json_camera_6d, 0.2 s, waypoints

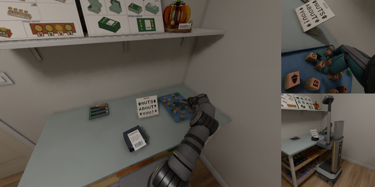R 331 121 854, -11 71 69, -70 -55 46, 18, tips 13 18 104, 12 61 105, 6 36 62. Base. Camera 677, 0 -79 -61
{"arm": {"position": [0.331, 0.121, 0.854], "rotation": [-0.705, 0.435, -0.560, -0.701, -0.548, 0.457], "gripper": 0.018, "thumb": [0.013, 0.018, 0.104], "index": [0.012, 0.061, 0.105], "middle": [0.006, 0.036, 0.062]}, "base": [0.000, 0.000, 0.000]}

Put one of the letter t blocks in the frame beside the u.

{"arm": {"position": [0.329, 0.136, 0.870], "rotation": [-0.708, 0.434, -0.557, -0.698, -0.549, 0.460], "gripper": 0.018, "thumb": [0.012, 0.017, 0.104], "index": [0.013, 0.060, 0.105], "middle": [0.006, 0.037, 0.062]}, "base": [0.000, 0.000, -0.001]}
